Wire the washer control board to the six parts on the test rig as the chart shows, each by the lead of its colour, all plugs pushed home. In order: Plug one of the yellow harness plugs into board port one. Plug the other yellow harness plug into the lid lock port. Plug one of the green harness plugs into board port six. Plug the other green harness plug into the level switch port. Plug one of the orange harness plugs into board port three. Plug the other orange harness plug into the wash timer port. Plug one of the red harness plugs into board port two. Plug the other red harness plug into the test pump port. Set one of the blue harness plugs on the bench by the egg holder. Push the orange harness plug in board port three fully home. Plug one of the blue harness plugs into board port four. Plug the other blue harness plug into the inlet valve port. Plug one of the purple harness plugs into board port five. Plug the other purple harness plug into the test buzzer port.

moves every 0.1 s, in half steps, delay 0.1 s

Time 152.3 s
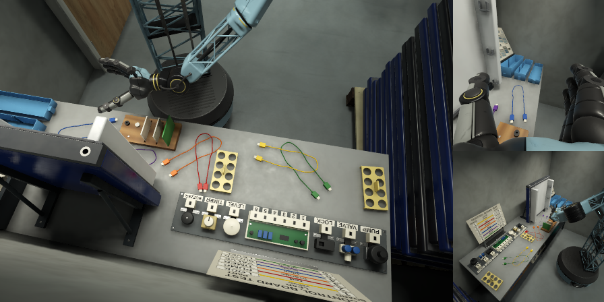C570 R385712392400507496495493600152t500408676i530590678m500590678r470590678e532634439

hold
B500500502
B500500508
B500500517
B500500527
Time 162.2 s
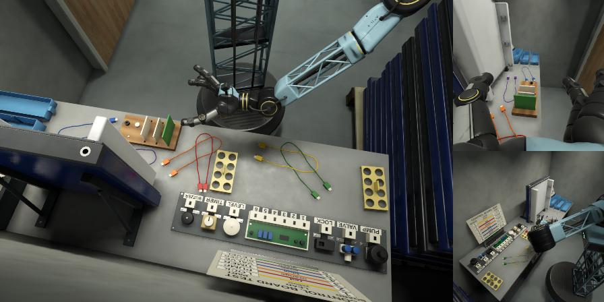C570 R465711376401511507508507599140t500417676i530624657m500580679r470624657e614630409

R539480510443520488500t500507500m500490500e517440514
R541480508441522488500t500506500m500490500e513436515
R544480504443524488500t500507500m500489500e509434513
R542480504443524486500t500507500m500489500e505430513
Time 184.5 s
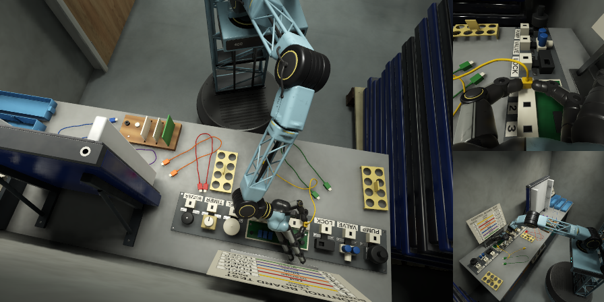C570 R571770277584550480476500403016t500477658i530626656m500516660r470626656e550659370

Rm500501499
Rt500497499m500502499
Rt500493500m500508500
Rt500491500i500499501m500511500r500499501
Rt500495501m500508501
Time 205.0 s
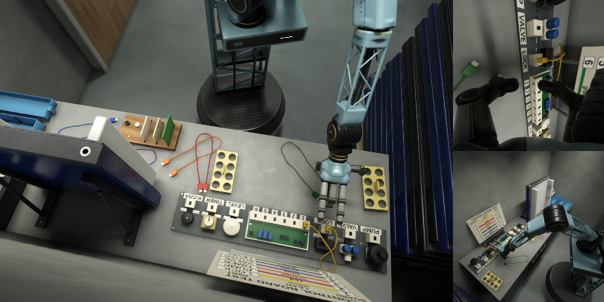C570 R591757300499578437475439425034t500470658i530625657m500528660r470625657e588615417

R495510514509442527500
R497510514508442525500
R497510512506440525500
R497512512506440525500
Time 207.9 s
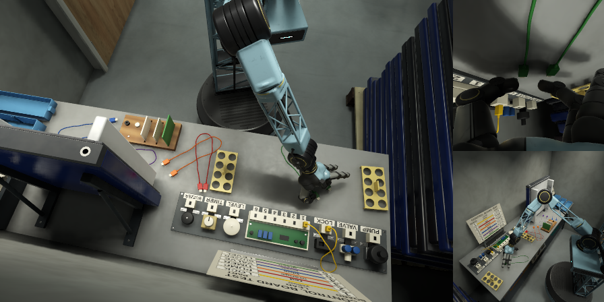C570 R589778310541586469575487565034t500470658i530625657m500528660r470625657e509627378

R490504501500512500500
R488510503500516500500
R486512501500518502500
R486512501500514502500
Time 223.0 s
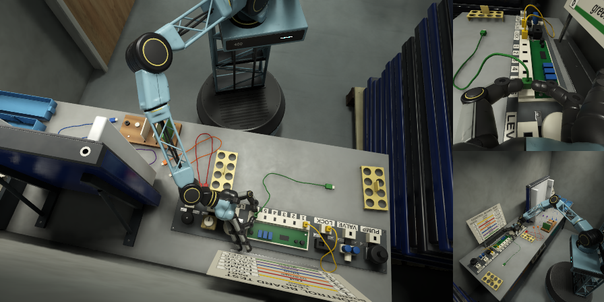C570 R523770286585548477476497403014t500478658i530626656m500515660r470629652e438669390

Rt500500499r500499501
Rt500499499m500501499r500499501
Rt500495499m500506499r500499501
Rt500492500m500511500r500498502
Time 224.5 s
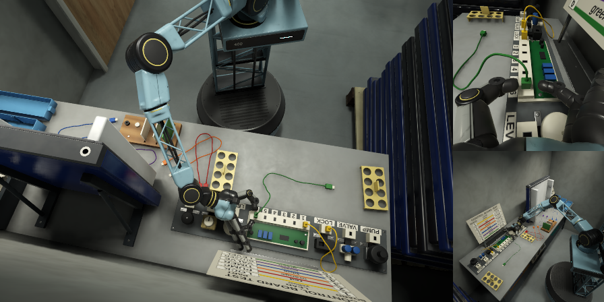C570 R523770286585548477476497403034t500470657i530625657m500527660r470624658e438669390

R487492505r500497502
R473484507r500497502
R461472510r500504496
R454454514r500505496
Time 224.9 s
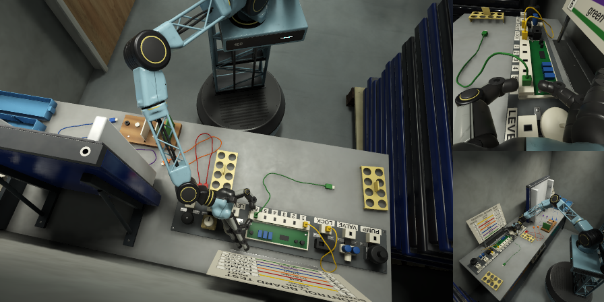C570 R520768287585548477476497403034t500470657i530625657m500527660r470619661e437668392

R456440516498496502500
R470432519492490503500
R494428523485482507500
R521428528477474510500
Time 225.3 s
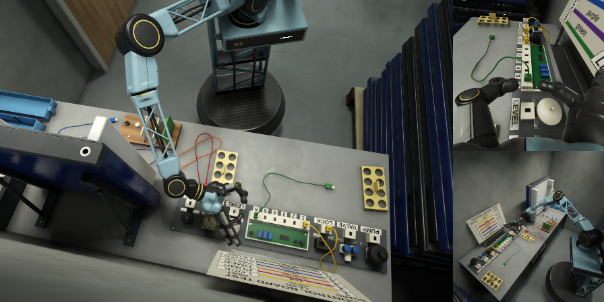C570 R512756290585548479479493402034t500470657i530625657m500528660r470625657e433659397

R545426531471466513500
R563434532464460515500
R573442533460456516500
R575448536458454516500
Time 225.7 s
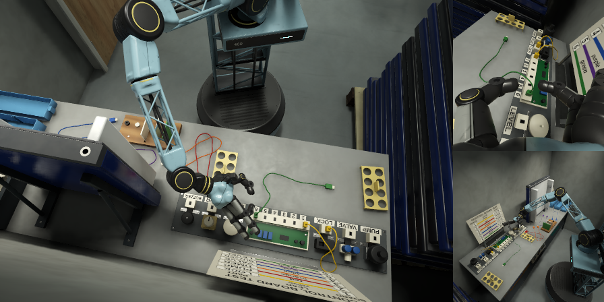C570 R522743297584553488504471404034t500470657i530625657m500528660r470625657e436648400

R571448535458454516500
R569454535460454516500
R567458533458454514500
R567462533458454514500
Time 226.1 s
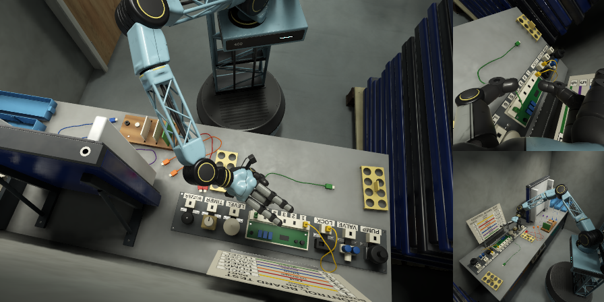C570 R536733304580560498537448423034t500470657i530625657m500528660r470625657e441639400

R563468530459454512500
R563472530459454512500
R562480528459454512500
R558488528459454510500
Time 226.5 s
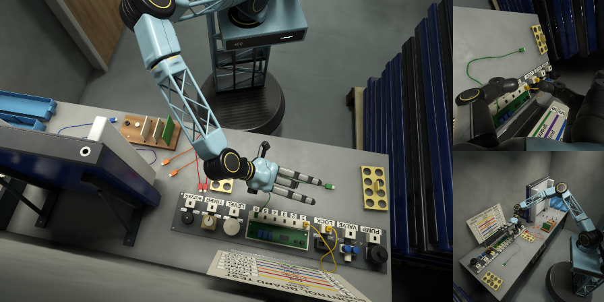C570 R548727310574567504562434457034t500470657i530625657m500528660r470625657e446633399

R560494526459454510500
R558502524459454510500
R560508522459452508500
R559518518459452508500
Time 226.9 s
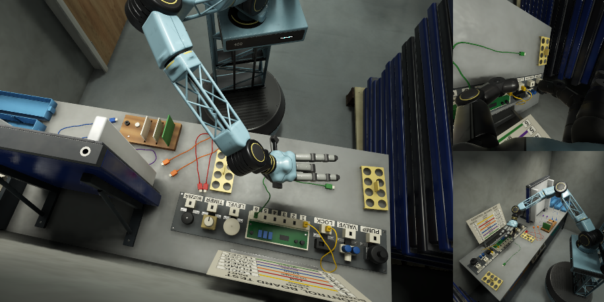C570 R560727315567574506574433500034t500470657i530625657m500528660r470625657e452630397

R559528516459452506500
R561536516459452506500
R563546514459452506500
R563558508461452506500
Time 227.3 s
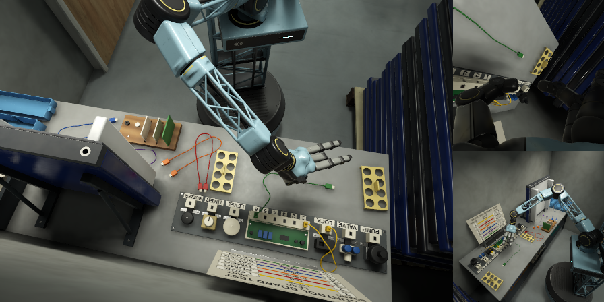C570 R572733319561579507569442543034t500470657i530625657m500528660r470625657e457633392

R566568506461452504500
R568578505461450504500
R568586503459452504500
R568594499461454504500
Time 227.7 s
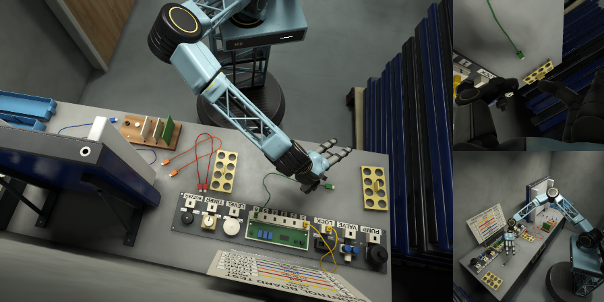C570 R585747319556582506549461578034t500470657i530625657m500528660r470625657e464641383

R566596499465458505500
R557596496469464505500
R544588498476472504500
R528574499484482502500
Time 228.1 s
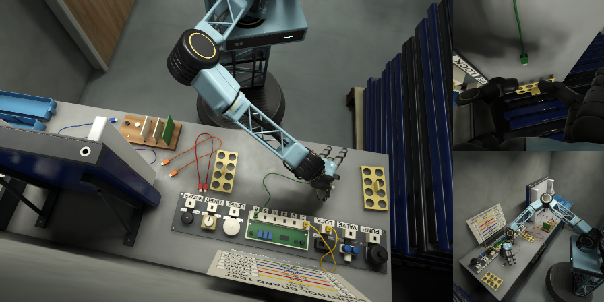C570 R598767319552585503524482595034t500470657i530625657m500528660r470625657e475652374

R516556498490492501500
R508538499
R502522500498500500500
hold
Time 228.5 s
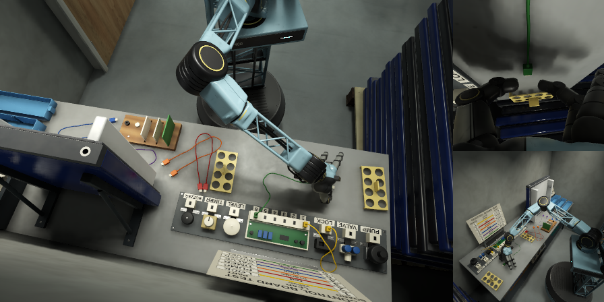C570 R601777318552586501518488598034t500470657i530625657m500528660r470625657e481659370

hold
hold
hold
hold
R498502500
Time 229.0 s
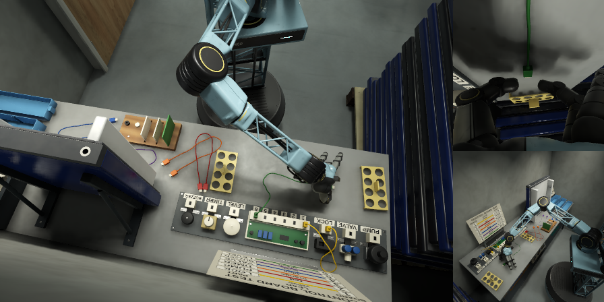C570 R601778318552586501518488598034t500470657i530625657m500528660r470625657e481660370

R496506500
R494510499500498500500
R494512499
R496512500
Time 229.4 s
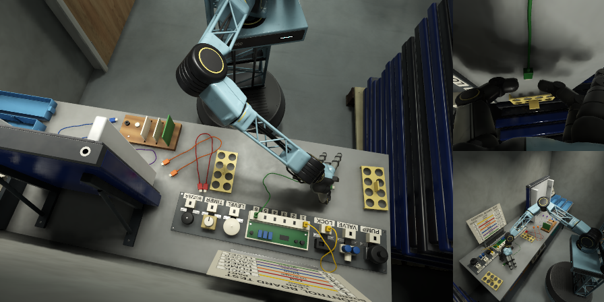C570 R600779318552586502517488598034t500470657i530625657m500528660r470625657e480661370

R500512500
R500512500
R500512500
R500512500
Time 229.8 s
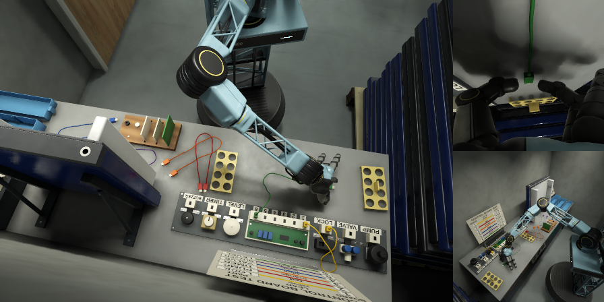C570 R600782318552586502517488598034t500470657i530625657m500528660r470625657e480662369

R500512500
R500512500
R500512500
R502512500
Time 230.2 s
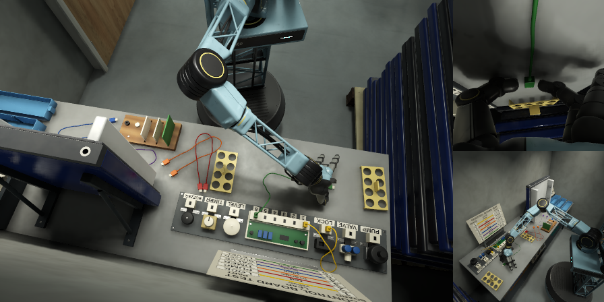C570 R600784318552586502517488598034t500470657i530625657m500528660r470625657e481664369

R502512500
R500498502t500500501
R500498502t500500502
Rt500500502
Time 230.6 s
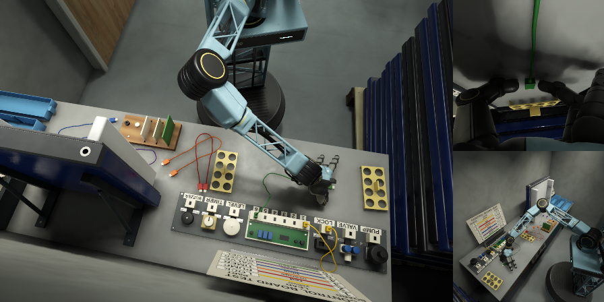C570 R600784318552586501517488598034t500470657i530625657m500528660r470625657e481664368

hold
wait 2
R504500500
R506500501
R506500501
